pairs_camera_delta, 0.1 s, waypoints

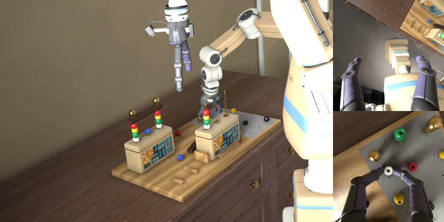R 187 37 1963, 3 80 60, 94 -24 26, 19, tips 0 -18 146, 0 17 146. L 46 -92 1189, 12 91 39, 19 -40 89, 126, tips 0 75 146, 0 -74 147. Base. Camera 858, -12 -91 -39

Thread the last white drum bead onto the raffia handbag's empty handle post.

R: position x=+0 y=+0 z=+0 rotation rx=-0.1 ry=+0.4 rz=+0.4 grip=-2 thumb thumb_x=+0 thumb_y=+1 thumb_z=+0 index index_x=+0 index_y=-1 index_z=+1 | L: position x=+0 y=+0 z=+0 rotation rx=+0.1 ry=+0.0 rz=+0.0 | base forward=+1 left=+1 turn_left=+0.1
